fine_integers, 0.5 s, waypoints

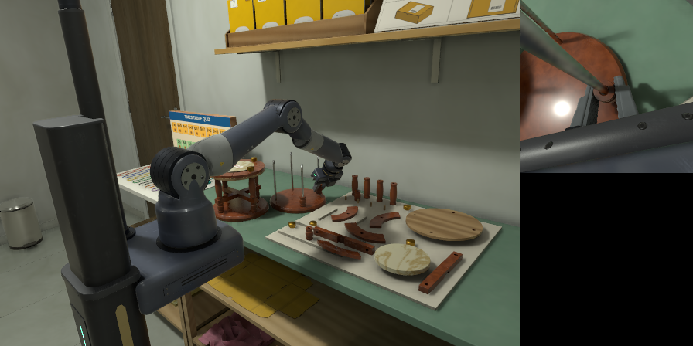R 752 120 53, 23 61 -76, 93 -36 -1, 23. Base. Camera -372 -746 583, 65 70 -31, 72 -69 -7
75201,11958,5295,-21662,-14782,-7939,2320,0,0,0

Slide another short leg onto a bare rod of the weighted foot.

74958,11589,5021,-21659,-14795,-7927,124,-4,5,-1
